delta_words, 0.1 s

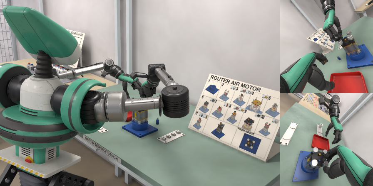R 35 573 1432, 0 100 -1, -26 1 97, 10, tips 10 35 123, 24 57 124, 6 63 124, -9 41 57, -21 41 52. L -23 601 1600, 32 94 -13, -86 34 37, 68, tips 15 -5 125, 24 -88 125, 6 -88 125, -10 -40 66, -22 -39 60. Base. Camera 722, 0 34 94, 100 -1 0

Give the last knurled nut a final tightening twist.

R right 2 down 6 away 2 cw 15 close 10t510530486i497487495m499483492r499501499l500500500 L right 1 down 1 away 2 tipaway 0 open 1t500501500i500500500m500500500r500500500l500500500 B500500500
